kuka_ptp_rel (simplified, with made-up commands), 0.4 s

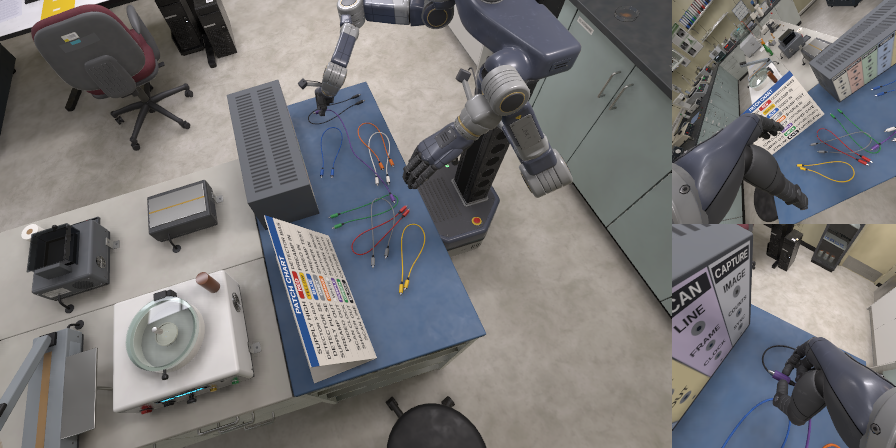R joints 25 85 -92 84 61 -102 153, 548 -158 929, 25 20 -95, 0 -98 -21, 0, tips 19 35 106, 18 56 108, 7 45 62, -10 43 56, -22 42 51. L joints 81 98 -30 86 90 -113 8, 377 433 1260, 0 0 -100, -100 0 0, 96, tips 15 12 123, 21 -106 124, 4 -106 125, -13 -107 122, -28 -104 102. Torso joints 566. Base. Camera 642 891 1994, -2 -47 -88, -96 27 -12

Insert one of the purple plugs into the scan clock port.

R: PTP_REL {A1 -1.63, A2 -2.79, A3 -1.52, A4 -5.27, A5 -2.74, A6 3.62, A7 -1.93}
R: GRIP(0.0)
R: SET_thumb({thumb_x 0.1, thumb_y 5.5, thumb_z -2.8})
R: SET_index({index_x 1.0, index_y -4.2, index_z -3.1})
L: PTP_REL {A1 0.05, A2 -0.01, A3 0.06, A4 0.04, A5 0.04, A6 -0.04, A7 0.01}
